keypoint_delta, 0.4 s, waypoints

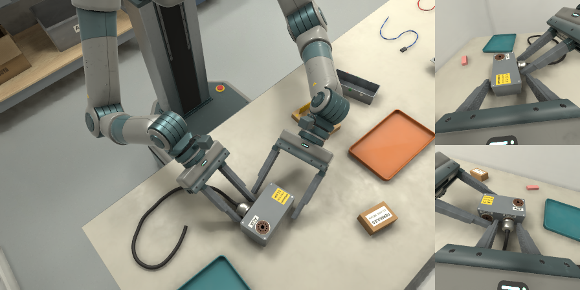R -1 763 317, 62 63 -47, -61 0 -80, 51. L 79 762 330, -52 52 -68, -80 0 61, 102. Camera 787, -7 83 55, 100 8 0

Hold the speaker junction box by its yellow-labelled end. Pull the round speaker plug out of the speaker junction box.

R500501499476499469525500533 L500500500532501475469501524
